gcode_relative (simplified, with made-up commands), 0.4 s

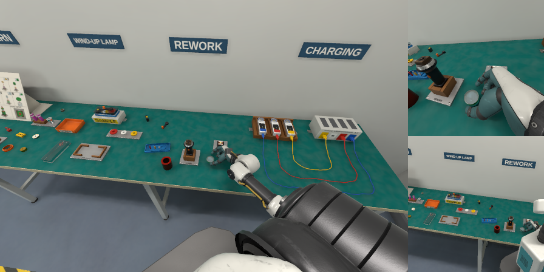R 448 -363 44, 47 56 -68, 76 -65 0, 35, tips 15 12 125, 15 81 125, 6 43 74, -10 40 66, -21 39 59. Base. Head -34 47. Camera 56 -49 758, 56 -37 -74, -55 -83 0

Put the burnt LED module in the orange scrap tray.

G91 G1 X29.3 Y24.4 Z66.9 A-0.4 B-0.6 C0.4 S35.3
